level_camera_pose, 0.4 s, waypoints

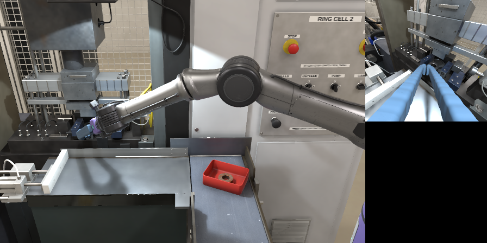R -430 719 1225, -49 54 68, 80 -4 60, 0. Camera 833, 0 47 88, 100 0 0
R393680556451554568580496560000

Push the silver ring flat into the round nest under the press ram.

R393680558451554568580496560000
